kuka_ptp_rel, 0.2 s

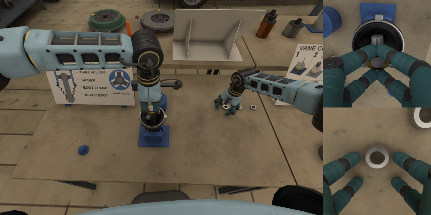R joints 70 47 -101 64 -91 60 -23, 523 -363 15, 0 0 -100, -75 -66 0, 38, tips 19 -28 131, 19 27 131, -19 27 131, -19 -27 131. L joints 100 19 -100 102 -82 81 -103, 408 6 240, 0 0 -100, -100 9 0, 0, tips 19 5 131, 19 -7 131, -19 -6 131, -19 5 131. Torso joints 753. Base. Head -4 56. Camera 123 -6 661, 56 -4 -83, -8 -100 0

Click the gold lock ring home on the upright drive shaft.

R: PTP_REL {A1 -0.04, A2 -0.24, A3 0.04, A4 -0.41, A5 0.13, A6 0.08, A7 -0.21}
R: GRIP(37.9)
L: PTP_REL {A1 -0.46, A2 -0.08, A3 -0.34, A4 -0.20, A5 -0.43, A6 -0.38, A7 -0.10}
L: GRIP(0.2)
L: SET_thumb({thumb_x 0.0, thumb_y -13.0, thumb_z -8.0})
L: SET_index({index_x 0.0, index_y 19.2, index_z -13.1})
L: SET_middle({middle_x 0.0, middle_y 20.1, middle_z -13.2})
L: SET_ring({ring_x 0.0, ring_y -19.6, ring_z -13.4})
